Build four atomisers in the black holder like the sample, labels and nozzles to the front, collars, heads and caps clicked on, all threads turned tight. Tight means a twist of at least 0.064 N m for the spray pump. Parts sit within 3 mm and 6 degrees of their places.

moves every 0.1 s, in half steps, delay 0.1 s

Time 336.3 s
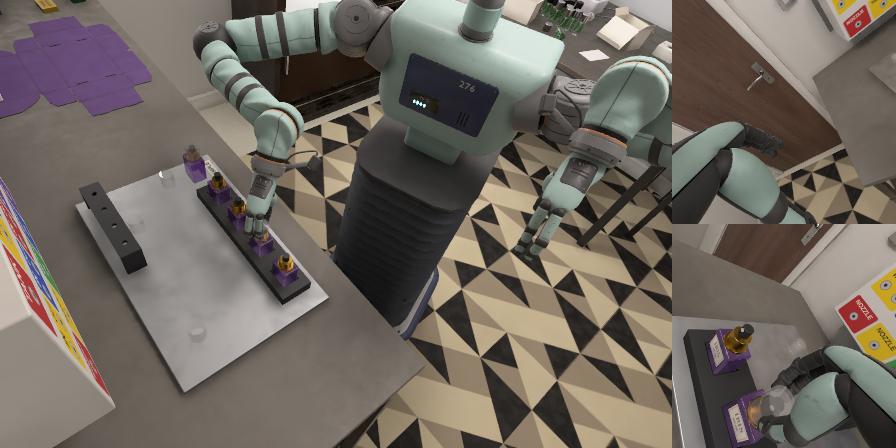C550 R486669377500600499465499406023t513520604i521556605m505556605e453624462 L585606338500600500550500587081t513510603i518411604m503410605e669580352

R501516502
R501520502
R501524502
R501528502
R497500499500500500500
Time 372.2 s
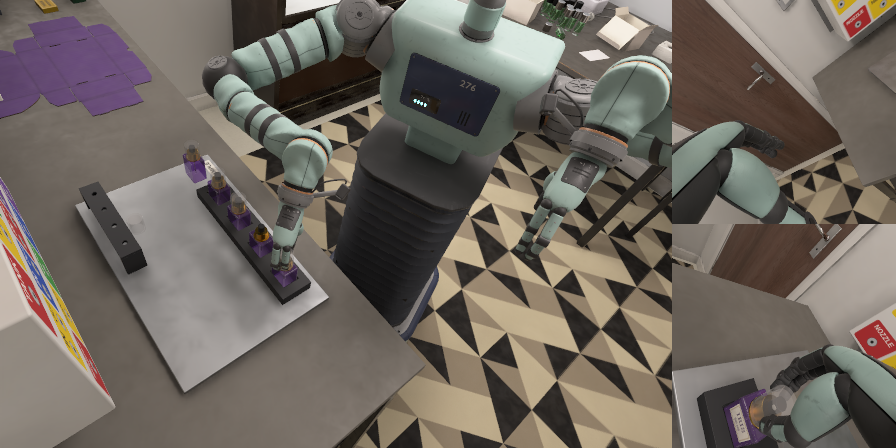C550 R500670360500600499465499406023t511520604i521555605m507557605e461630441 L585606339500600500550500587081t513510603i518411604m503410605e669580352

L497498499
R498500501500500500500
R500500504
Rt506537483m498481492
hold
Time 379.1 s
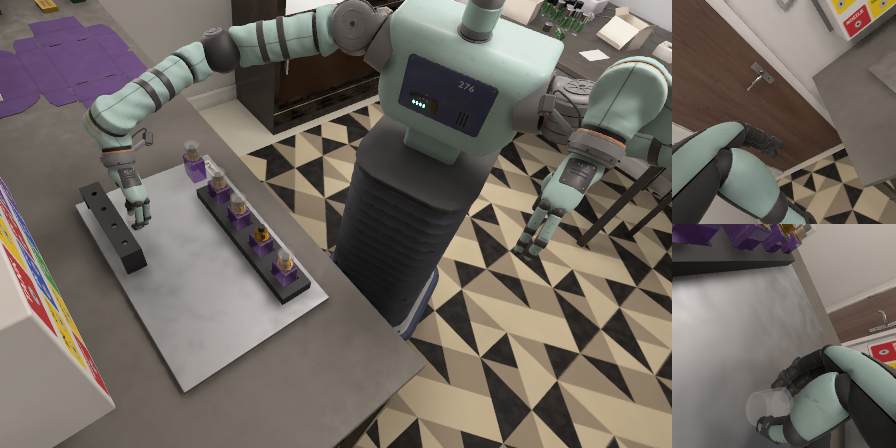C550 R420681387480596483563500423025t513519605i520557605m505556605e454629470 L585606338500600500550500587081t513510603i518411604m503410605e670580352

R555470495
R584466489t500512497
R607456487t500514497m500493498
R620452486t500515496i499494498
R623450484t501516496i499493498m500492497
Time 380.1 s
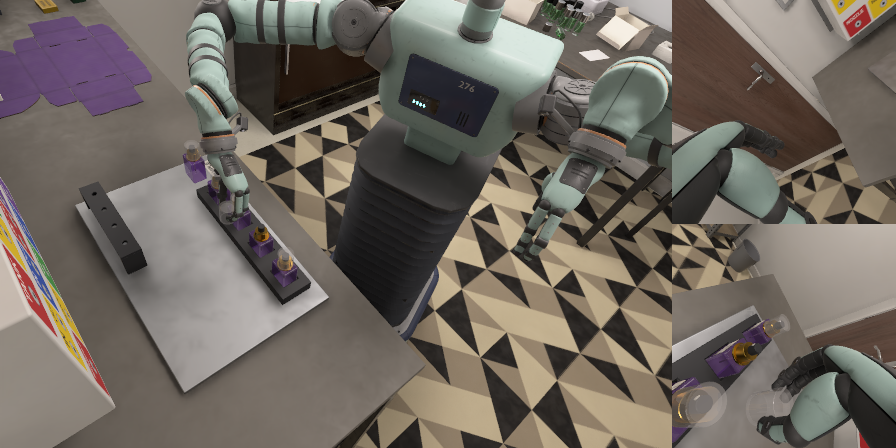C550 R474660380479596483563500423025t513519604i520557605m505556606e452617476 L585606338500600500550500587081t513510603i518411604m503410605e669580352

R574502491
R542518496
R514526501t500513497i500494499m500493497
R502518503t500511498i500495499m501494498
hold
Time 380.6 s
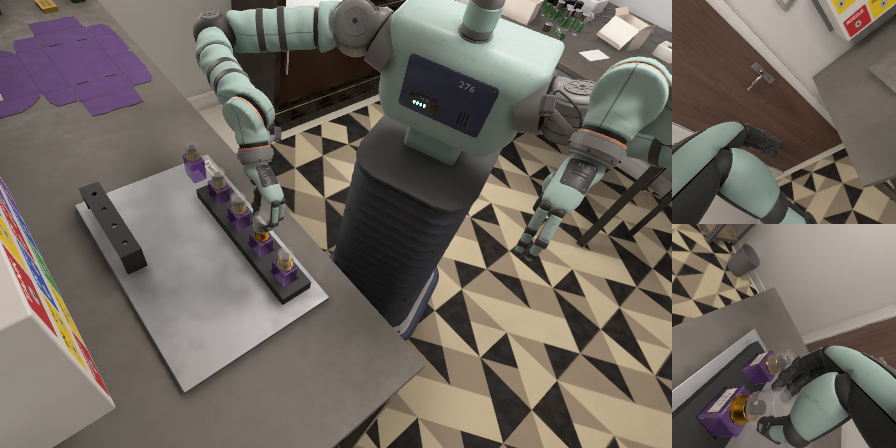C550 R487664378480597483564500423025t513519604i520557605m505556605e452621469 L585606338500600500550500587081t513510603i518411604m503410605e669580352

Ri499495499m500494498
hold
hold
R501498497502500499500
R501498497502500496500
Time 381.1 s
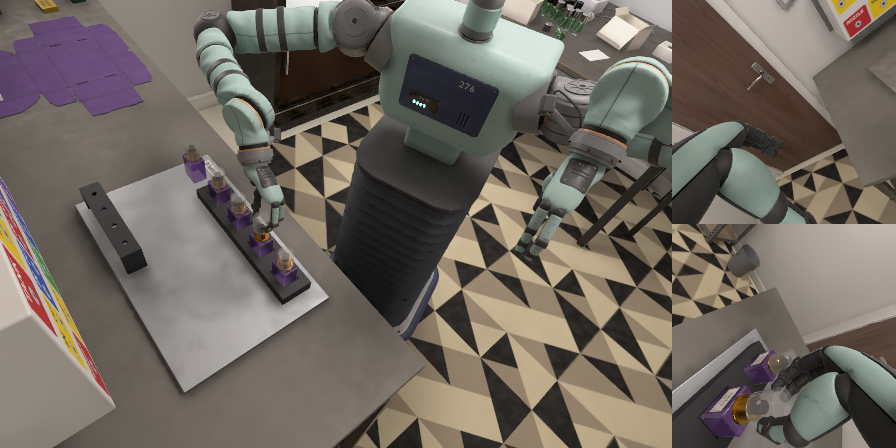C550 R487664377480597484564500423026t512519605i520557605m505557606e452621469 L585606338500600500550500587081t513510603i518411604m503410605e670580352

R502502499
R500506500
R499508503
R501508502
R501508502
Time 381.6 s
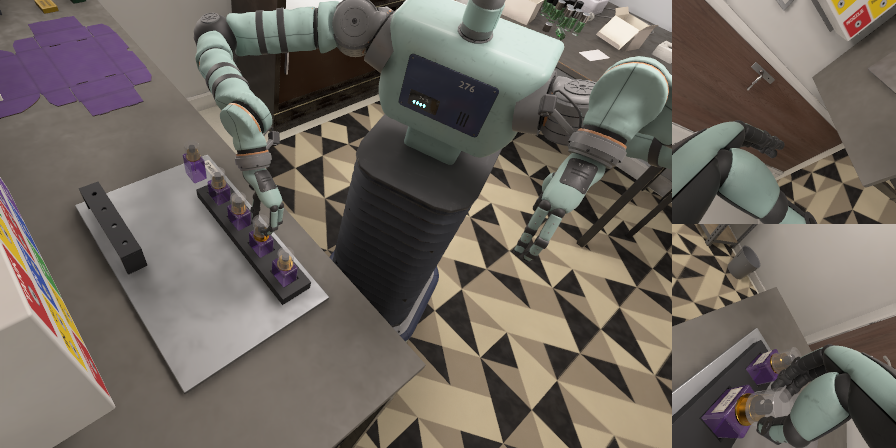C550 R487666377482597484564499423026t512519605i520557605m505557606e453623469 L585606338500600500550500587081t513510603i518411604m503410605e670580352

R501508502
R501508502
R501506502
hold
hold
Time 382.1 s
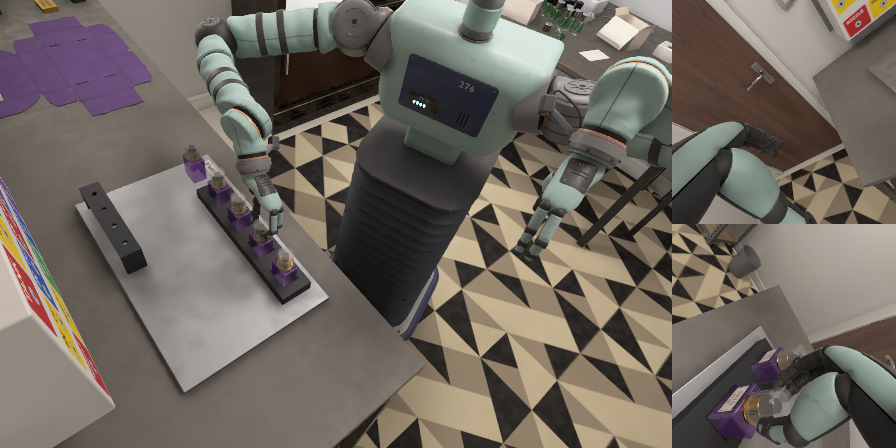C550 R487668377482597484564499423026t512519605i520557605m505557606e453624469 L585606338500600500550500587081t513510603i518411604m503410605e670580352

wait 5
R501500502t501517496i499492498m500491497
R501504502t503525492i498488497m500487495
R502508503t503529489i498486496m499485494
R499512503t504533487i498485495m499484493
R499516503t505535485i498483494m499482492
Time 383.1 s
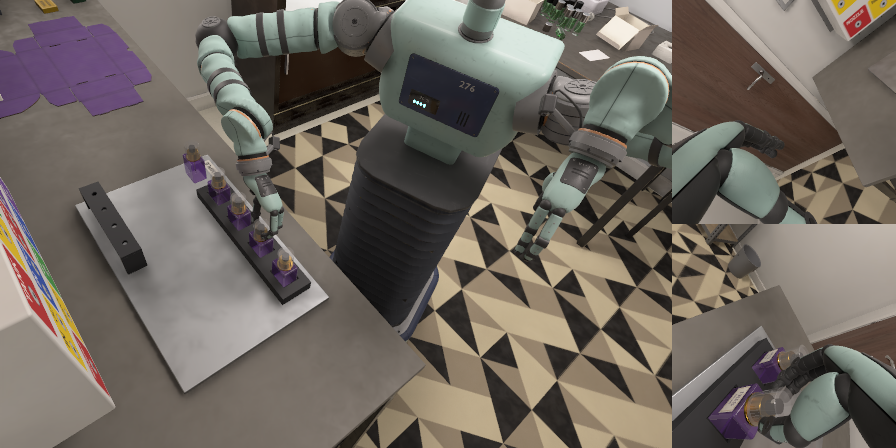C550 R487669377482597484564499423024t512520604i520556605m505556605e453625469 L585606338500600500550500587081t513510603i518411604m503410605e670580352

R499518503t506536483i497482493m500481491
R500522500i497483494
R500526500
R499526503
R498498501
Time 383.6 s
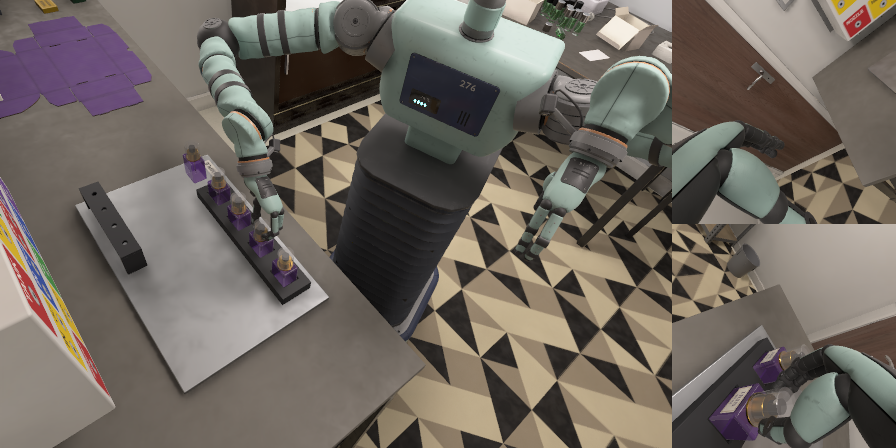C550 R487670377481597483563499423024t511519604i520554604m507555604e453626469 L585606338500600500550500587081t513510603i518411604m503410605e669580352

hold
R498502501500500500500
hold
hold
hold
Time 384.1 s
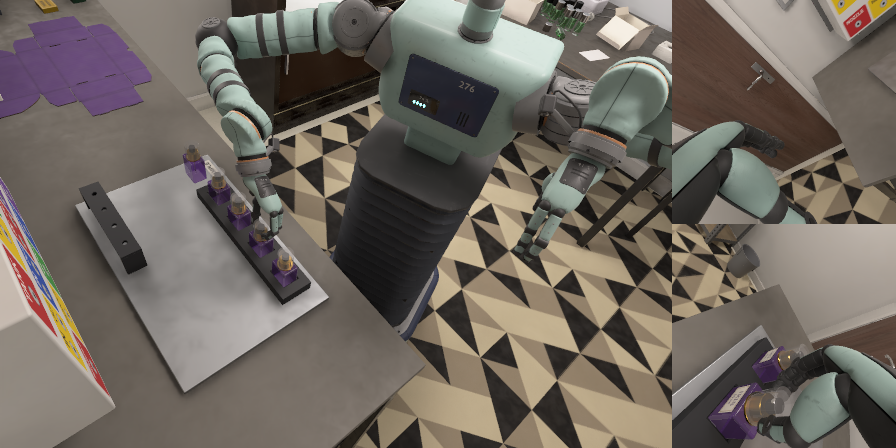C550 R487669377482597484563499423024t512519604i520555605m508555605e453625469 L585606338500600500550500587081t513510603i518411604m503410605e669580352

R501498502500500500500
hold
R501498502
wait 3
Rt504538484 L501498502
hold
Rt503531488i498486495m497485493
R502500503t501513497i499495499m498494498
R500502504503498501500t500499500i500501500m500501500
Ri500501500m501501500
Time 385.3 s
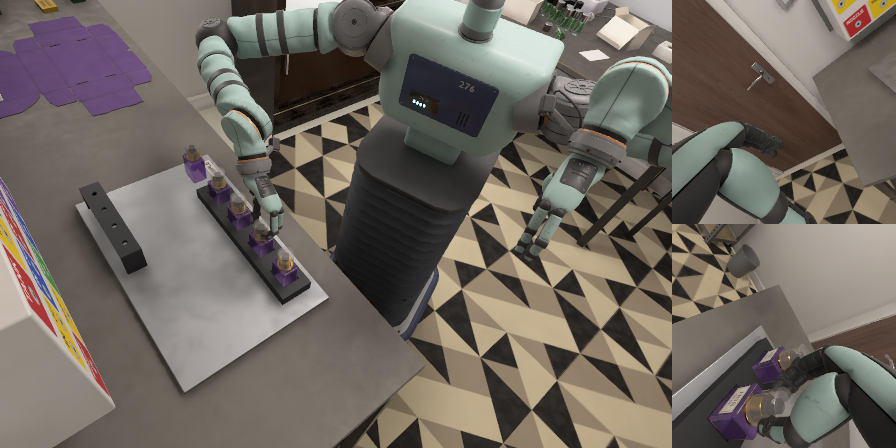C550 R487669377482597484563499423025t512518604i520556605m507556605e453625469 L585606338500600500550500587081t513510603i518411604m503410605e670580352

Rt501498500i500502500m501501500
R501500502500498500500t500498500i500502500m501502500
Rt500496500i500505500m501505500
Rt500492500i500511501m500512500
R501494502t500489500i500515501m499515500
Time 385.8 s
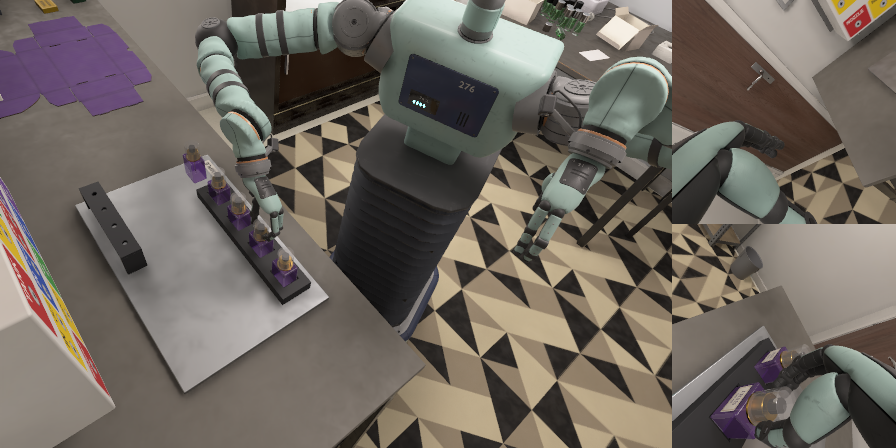C550 R487670377482597484564500424038t512513604i520563605m509563605e453625469 L585606338500600500550500587081t513510603i518411604m503410605e670580352

R501474502t501486500i500518500m498517500
R501450502500502500500t501486500i500515500m498515500
R501434502i500509499m498510500
R501428502500502500500t500495500
R506422506
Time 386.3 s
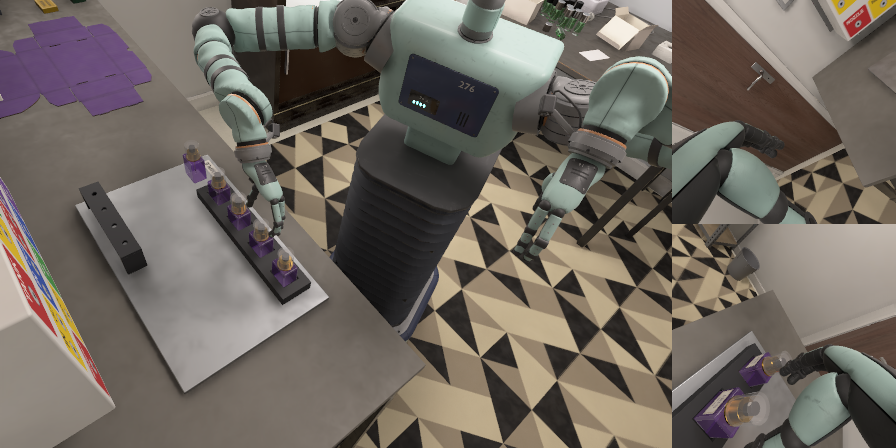C550 R487657377482597485563500423075t513495604i520583605m506583605e452617468 L585606338500600500550500587081t513510603i518411604m503410605e670580352

R514416512
R532408525
R546406538
R541422534
R528444523
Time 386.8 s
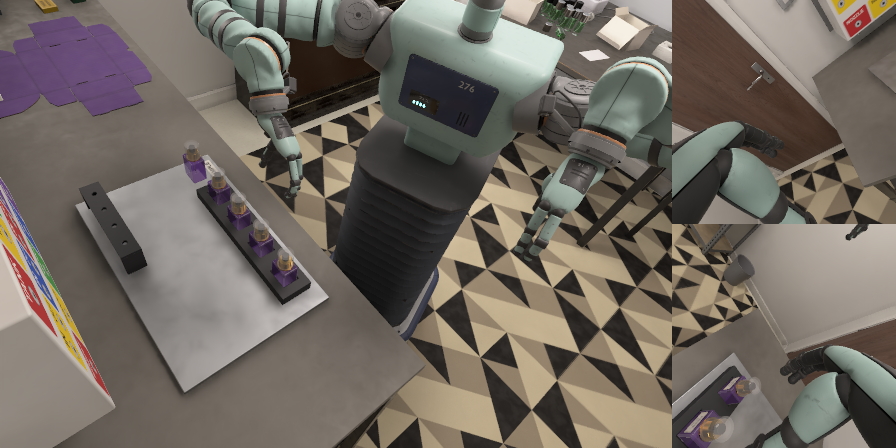C550 R495634384481597485563500423076t513495605i520583605m506583605e451603469 L585606338500600500550500587081t513510603i518411604m503410605e670580352

R514468512
hold
hold
hold
hold
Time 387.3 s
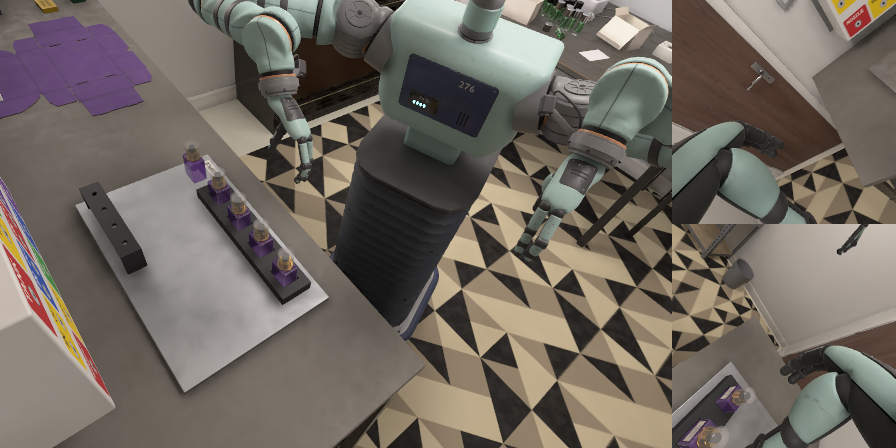C550 R497631385482597485563500423076t513495605i520583605m506583605e451601470 L585606338500600500550500587081t513510603i518411604m503410605e669580352

hold
hold
hold
hold
hold
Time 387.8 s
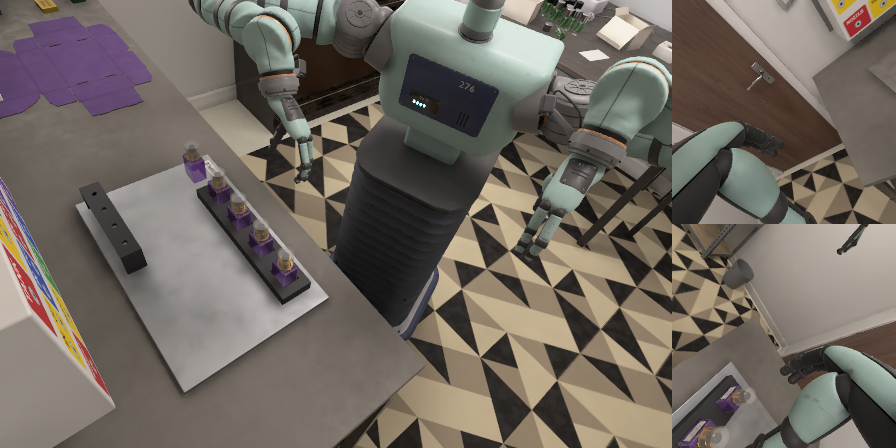C550 R497631385482597485563500423076t513495605i520583605m506583605e451601470 L585606338500600500550500587081t513510603i518411604m503410605e669580352

hold
hold
hold
hold
hold
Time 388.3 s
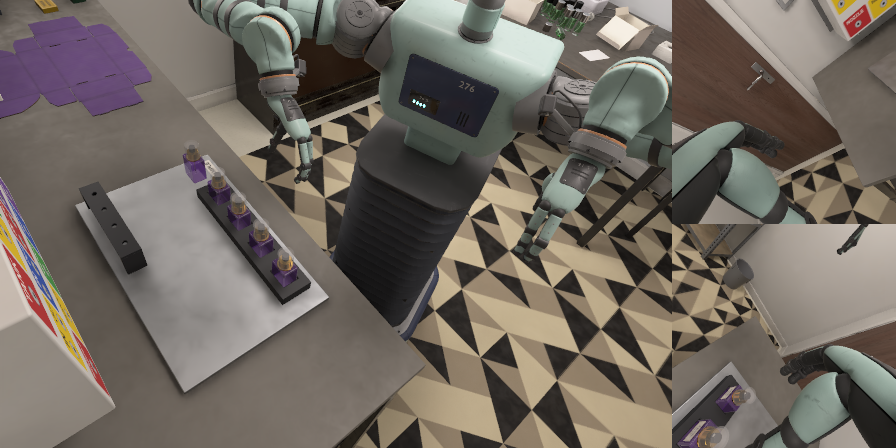C550 R497631385482597485563500423076t513495605i520583605m506583605e451601470 L585606338500600500550500587081t513510603i518411604m503410605e669580352

done
